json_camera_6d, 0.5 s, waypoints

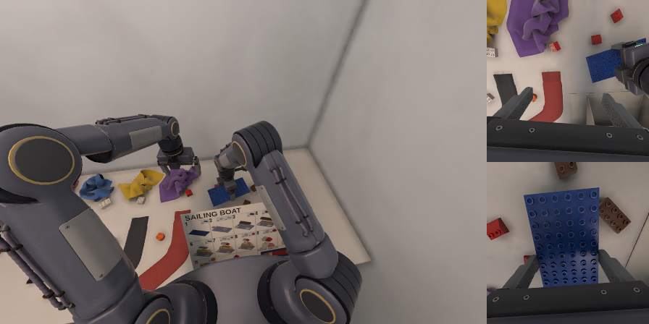R -73 139 857, 0 64 76, 42 70 -59, 95. L -234 42 680, 0 65 76, 100 -2 2, 110. Base. Head -10 50. Camera 818, 0 -65 -76
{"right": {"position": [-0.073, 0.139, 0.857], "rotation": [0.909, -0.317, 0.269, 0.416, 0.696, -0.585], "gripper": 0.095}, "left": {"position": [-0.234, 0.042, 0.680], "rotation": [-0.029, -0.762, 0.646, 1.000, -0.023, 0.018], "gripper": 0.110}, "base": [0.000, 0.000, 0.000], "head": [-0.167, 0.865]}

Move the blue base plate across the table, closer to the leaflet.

{"right": {"position": [-0.073, 0.138, 0.857], "rotation": [0.909, -0.318, 0.268, 0.416, 0.696, -0.586], "gripper": 0.085}, "left": {"position": [-0.235, 0.043, 0.680], "rotation": [-0.029, -0.762, 0.646, 1.000, -0.023, 0.018], "gripper": 0.110}, "base": [-0.005, 0.091, -0.115], "head": [-0.167, 0.865]}
